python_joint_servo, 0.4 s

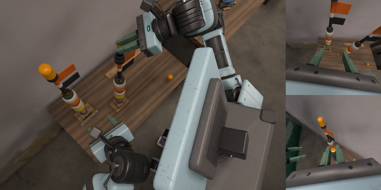R joints 146 41 -63 105 87 -81 -144, 533 -123 1246, 68 44 -58, 55 -84 1, 16. L joints 128 35 -52 123 77 -100 -124, 482 101 1127, 63 -31 -71, -44 -90 0, 60. Torso joints 328. Base. Camera 390 144 1698, 3 -33 -94, -89 -44 13
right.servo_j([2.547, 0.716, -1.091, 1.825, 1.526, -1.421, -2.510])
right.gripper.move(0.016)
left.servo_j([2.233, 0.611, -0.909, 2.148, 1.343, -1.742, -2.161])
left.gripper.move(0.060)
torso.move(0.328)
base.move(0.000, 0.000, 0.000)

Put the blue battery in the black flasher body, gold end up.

right.servo_j([2.531, 0.728, -1.092, 1.851, 1.518, -1.411, -2.499])
right.gripper.move(0.010)
